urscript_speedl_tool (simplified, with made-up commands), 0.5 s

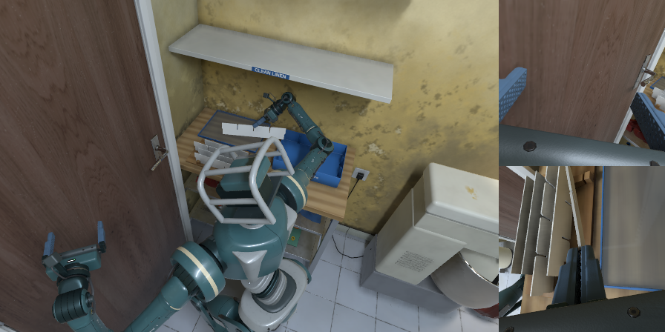R 80 913 1150, -74 65 -18, 10 37 92, 2. L -438 723 408, -36 7 93, 93 5 36, 110. Base. Camera 1066, 4 73 69, 100 -5 0

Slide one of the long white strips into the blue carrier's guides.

right: speedl(in_tool([0.018, -0.006, -0.025, -0.25, -0.01, -0.61]), a=5)
right: rq_move(255)
left: speedl(in_tool([0.000, 0.000, 0.000, 0.00, 0.00, 0.00]), a=5)
left: rq_move(0)
set_base([0.000, 0.000, 0.000])
